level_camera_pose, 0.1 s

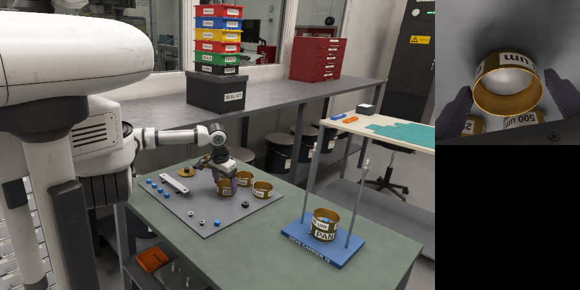R 52 555 987, 19 97 17, -67 0 74, 85. Base. Camera 1440, 1 37 93, 100 -4 0
R513639497519597517433500574085 B500500500

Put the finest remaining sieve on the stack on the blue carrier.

hold
